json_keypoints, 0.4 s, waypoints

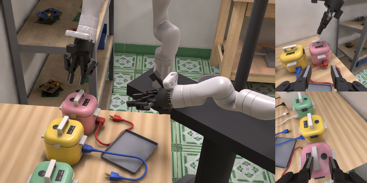R 542 -388 202, 55 20 -81, 27 -96 -6, 35. L 481 -157 188, 28 -87 -40, -96 -25 -13, 44. Camera 1289 468 979, -64 -49 -59, -63 77 4
{"right": {"points": [476.8, -412.8, 299.9, 534.8, -361.6, 204.1, 549.7, -414.9, 200.7]}, "left": {"points": [448.2, -51.8, 236.1, 450.4, -164.4, 183.8, 512.1, -148.7, 191.9]}}

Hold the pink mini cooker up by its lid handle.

{"right": {"points": [491.4, -392.7, 285.6, 547.8, -335.8, 192.1, 571.3, -386.0, 192.1]}, "left": {"points": [418.1, -95.2, 197.6, 438.5, -214.2, 168.1, 496.6, -187.0, 168.5]}}
